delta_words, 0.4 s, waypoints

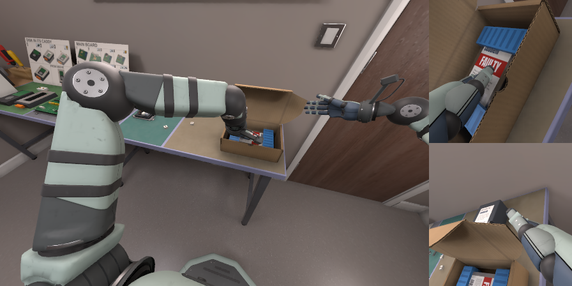R 327 262 417, -98 20 8, 16 38 91, 25, tips 47 87 63, 23 121 81, 3 128 86, -15 122 82. L 90 402 364, -12 98 -17, -51 -21 -84, 25, tips 46 -87 63, 22 -120 81, 4 -129 86, -14 -119 86. Base. Head 16 45. Camera 1259, 0 71 70, 100 0 0

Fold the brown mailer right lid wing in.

R left 30 near 5 cw 2 close 1t501500500i500501499m500500500r499500500 L right 2 down 18 away 4 tipaway 0 open 1t501501500i500501501m500500500r499496496 B500500500
